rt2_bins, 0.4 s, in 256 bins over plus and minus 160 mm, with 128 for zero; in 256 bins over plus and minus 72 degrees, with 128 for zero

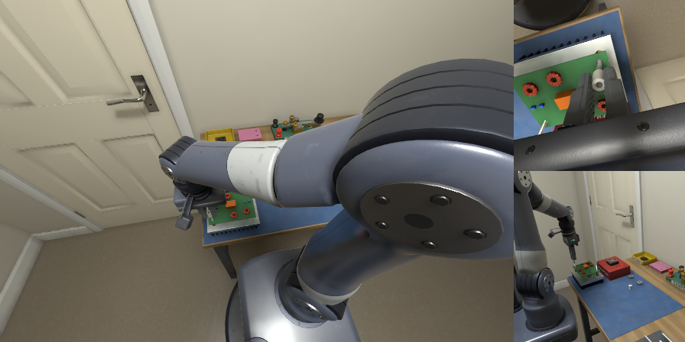R 270 229 122, 1 -1 -100, -2 100 -1, 13. Base. Camera 13 142 624, 60 -10 -80, -17 -99 0

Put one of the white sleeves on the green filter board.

0 128 128 125 128 128 128 234 128 128 128
